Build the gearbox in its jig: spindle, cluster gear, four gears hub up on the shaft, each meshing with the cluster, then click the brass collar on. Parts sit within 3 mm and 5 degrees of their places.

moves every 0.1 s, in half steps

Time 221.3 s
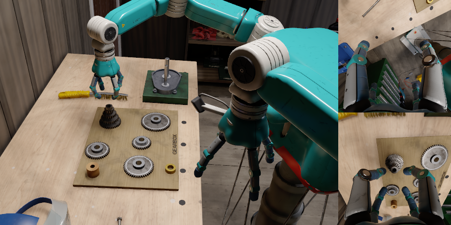C536 R461652480501600500567500426053t500467623i533500623m500533623r466500623e514589528 L541612362500600500472500596126t500573623i573500623m500427623r427500623e591577312

hold
R503512501
R501526502499498503500
R500530500
R503524501
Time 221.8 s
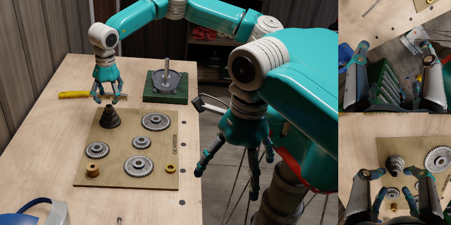C536 R461658480500600500568500427053t500467623i533500623m500533623r466500623e514591529 L541612362500600500472500596126t500573623i573500623m500427623r427500623e591577312

R503516501
R502510499
R502506499
R503502501
hold
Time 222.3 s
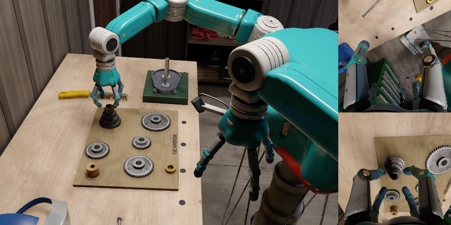C536 R461661480500600500568500427053t500467623i533500623m500533623r466500623e514593529 L541612362500600500472500596126t500573623i573500623m500427623r427500623e591577312

hold
hold
R501524502
R501548502
R501552502
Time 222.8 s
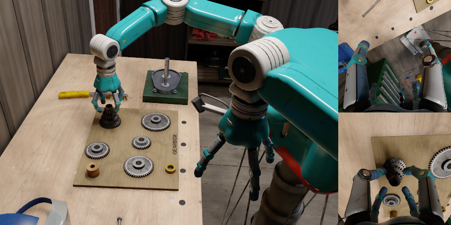C536 R461668480500600500568500427053t500467623i533500623m500533623r466500623e513596528 L541612362500600500472500596126t500573623i573500623m500427623r427500623e591577312

R501544502
R503526501
R503510501
hold
hold
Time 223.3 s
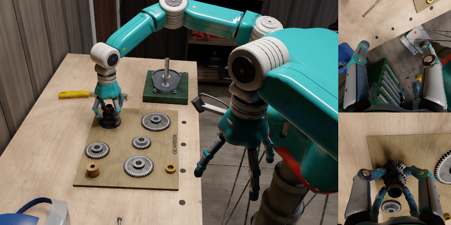C536 R461673481500600500568500427053t500467623i533500623m500533623r466500623e512599528 L541612362500600500472500596126t500573623i573500623m500427623r427500623e591577312

hold
R503500501t500505500i492500500m500495500r508500500
R504502503i490500500r510500500
Rt500505500i495500500m500495500
Rt500505500i495500500m500495500r504500500
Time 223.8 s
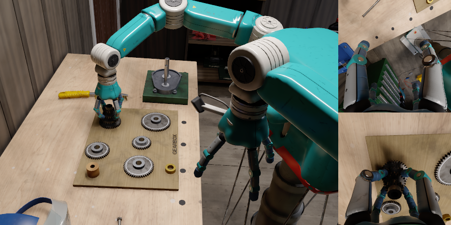C536 R461674481499600500568500427043t500472623i527500623m500529623r473500623e512599528 L541612362500600500472500596126t500573623i573500623m500427623r427500623e591577312

Rt500505500i499500500m500495500r499500500
Rt500503499i495500498m500495498r505500498
Rt500509496i485500494m500486494r516500494
Rt500514493i478500490m500478490r524500489
R502494499t500513494i480500491m500480491r523500490
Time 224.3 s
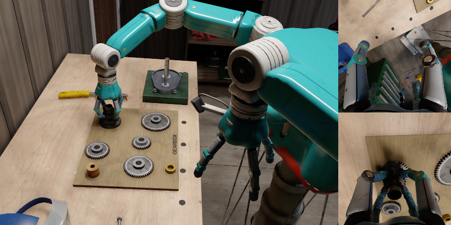C536 R461674481500600500568500427037t500476622i524500622m500526623r474500623e512599528 L541612362500600500472500596126t500573623i573500623m500427623r427500623e591577312

R503486501i480500491m500479491r523500490
R511468510t500512495i480500491
R522448523t500515493i477500488m500475488r527500487
R539434541t500517492i474500486m500472486r529500485
R555436556t500519491i471500484m500470484r532500483
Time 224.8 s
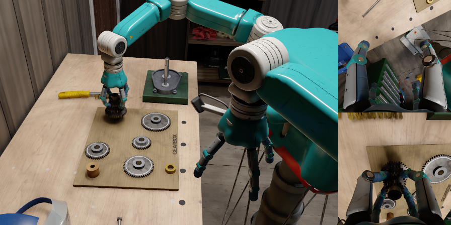C536 R467664488499600500568501427037t500476622i524500622m500526623r474500623e516594536 L541612362500600500472500596126t500573623i573500623m500427623r427500623e591577312

R561440564t500518491i472500485
R562444566m499470484r531500483
R563442568i473500485m499471484r530500484
R565444567t500517492i474500486m499471485r530500485
R565444567499500498500
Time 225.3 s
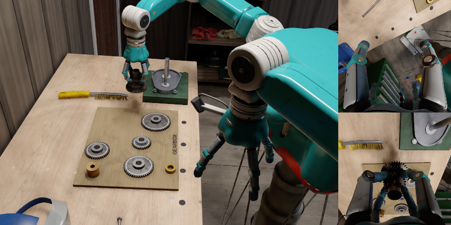C536 R484650506499600500568500427036t500477622i523500622m500526623r474500623e532585557 L541612362500600500472500596126t500573623i573500623m500427623r427500623e591577312

R563446568
R562446566t500516492i474501486m499472485r530501484
R564448565m499472485r530501484
R565456567i475501487m499472486r530501484
R562466566i475501487m499472486r530501484
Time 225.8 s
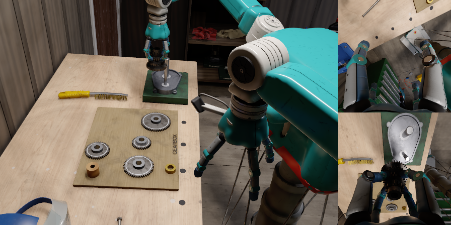C536 R501639525499600500568500427036t500477622i523500622m500526623r474500623e553583573 L541612362500600500472500596126t500573623i573500623m500427623r427500623e591577312

R552480555i475501486m498472485r530501484
R538492538i475501486m498472485r530501484
R517500518i475501486m498472485r530501484
R504504505i475501487m498472486r530501484
R502502499i475501487m498472485r530501484
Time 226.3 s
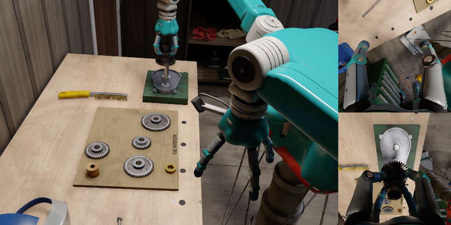C536 R508639532500600500568500427036t500477622i523500622m500526623r474500623e564585578 L541612362500600500472500596126t500573623i573500623m500427623r427500623e591577312

R502500499i475501487m498472485r530501484
Ri475501487m498472485r530501484
Ri475502487m498472485r530501484
Ri475502487m498472485r530502484
Ri475502487m498472485r530502484
Ri475502487m497472485r530502484
Ri475502487m497472485r530502484
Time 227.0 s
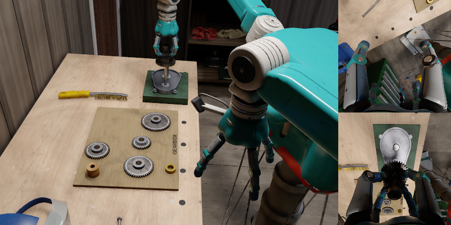C536 R508640532500600500568500427036t500477622i523500622m500526623r474500623e564585578 L541612362500600500472500596126t500573623i573500623m500427623r427500623e591577312

R503496501i475502487m497472485r530502484
R504502500i475502487m497472485r530502484
R507508501i475502487m497472485r530502484
R507510501i475502487m497472485r530502484
R504508500i475502487m497472485r530502484
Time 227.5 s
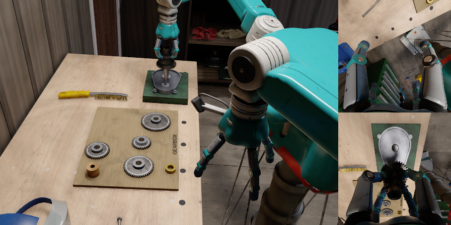C536 R509643532500600500568500427036t500477622i523500622m500526623r474500623e565585578 L541612362500600500472500596126t500573623i573500623m500427623r427500623e591577312

R502506499i475502487m497472485r530502484
R502504499i475502487m497472485r530502483
Ri475502487m497472485r530502483
Ri475502487m497472485r530502483
Ri475502487m497472485r530502484
Ri475502487m497471485r530502484
R502496499i475502487m497471485r530502484
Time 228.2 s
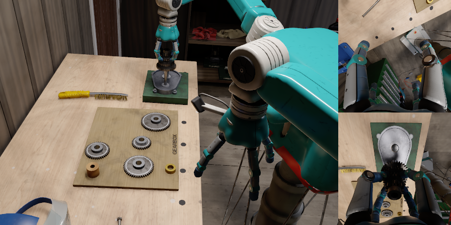C536 R508644532500600500568500427036t500477622i523500622m500526623r474500623e564585578 L541612362500600500472500596126t500573623i573500623m500427623r427500623e591577312

R502512499i475502488m496471485r530502484
R502530499i475503488m496471485r530502484
R501544502i475503488m496471485r530502484
R501548502t499515493i475503487m496471485r530502484
R502550499i475503487m496472485r529503484
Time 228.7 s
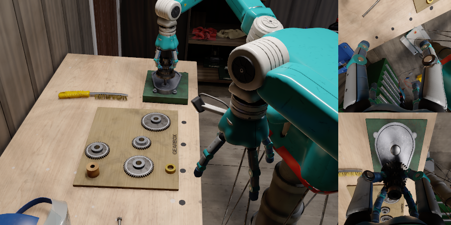C536 R508655532500600500568500427037t500477622i523500623m500526623r474500623e563586578 L541612362500600500472500596126t500573623i573500623m500427623r427500623e591577312

R504546498i476503487m496472485r529503485
R504536498i476503488m496472485r529503485
R503522501i476503487m496472485r529503484
R503508501i476503488m496472485r530503484
Ri476503488m496472485r529503484
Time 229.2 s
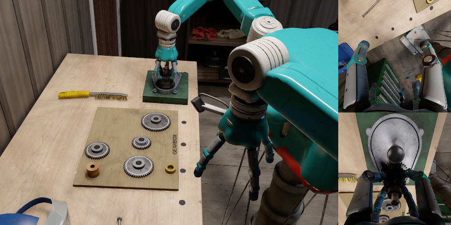C536 R508664532500600500568500427037t500476622i524500622m500526623r474500623e560587577 L541612362500600500472500596126t500573623i573500623m500427623r427500623e591577312

Ri476503488m496472485r529503485
Ri476503488m496472485r529503485
R500498500t500511495i481502492m498478490r523502490
Rt500504499i493501498m499492498r508501498
R500496500t500499500i501500500m500501500r499500500
R500494500t500498500i502500500m500502500r498500500
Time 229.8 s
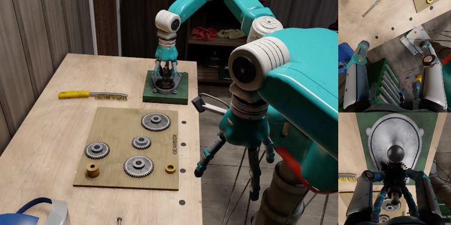C536 R508664532500600500568500427040t500475623i525500623m500528623r472500623e560587577 L541612362500600500472500596126t500573623i573500623m500427623r427500623e591577312

R500490500t500497500i503500500m500503500r497500500
R502466499t500496500i503500500m500503500r496500500
R503438501t500494500i507500500m500505500r495500500
R502414499i506500500m500503500
R500402491t500496500r498500500
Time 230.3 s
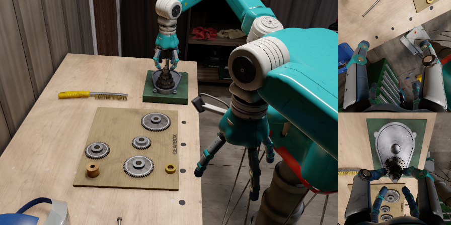C536 R508649531499600500568500427051t500468623i532500623m500533623r467500623e563586578 L541612362500600500472500596126t500573623i573500623m500427623r427500623e591577312

R494418469
R487448444
R480482421e433484465
R476508403
R476524397
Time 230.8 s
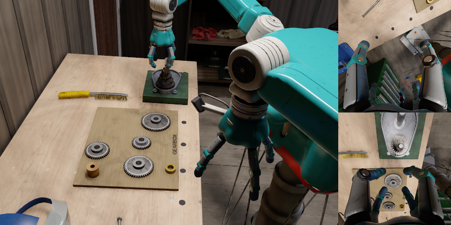C536 R504642511500600500568500427053t500467623i533500623m500533623r467500623e550582570 L541612362500600500472500596126t500573623i573500623m500427623r427500623e591577312

R477538398
R478540402
R478540402
R478540402
R477540400
